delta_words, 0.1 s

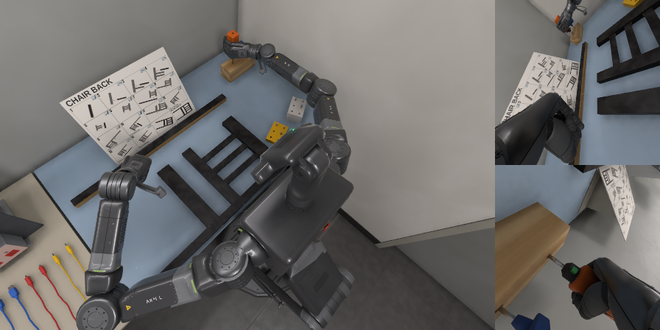R -38 777 1006, -47 12 88, -87 10 -48, 0, tips 14 40 119, 22 57 122, 4 45 120, -12 54 121, -27 62 109. L -308 778 315, -25 97 4, -17 0 -99, 0, tips 21 -44 80, 18 -47 124, 6 -43 75, -10 -40 66, -22 -39 60. Base. Camera 930, 6 90 43, 100 -7 0

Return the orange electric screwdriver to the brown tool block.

R down 6 tipaway 0t500528486i499484494m500498499r500500500l499497500 L right 0t500500500i500499501m500500500r500500500l500500500 B500500500
